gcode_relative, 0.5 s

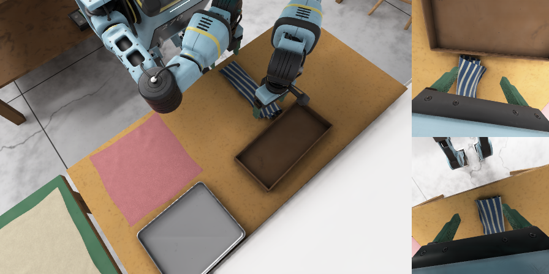R 329 12 79, 0 -1 -100, 8 100 -1, 94. L 573 -9 77, -1 1 -100, -8 -100 -1, 94. Base. Camera 783 -406 796, -33 22 -92, 63 77 -4

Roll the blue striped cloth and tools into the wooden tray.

T1 G91 G1 X0.6 Y15.8 Z3.4 A0.0 B0.0 C0.0 S94.8
T2 G91 G1 X5.3 Y16.7 Z3.7 A0.0 B0.0 C0.0 S95.0
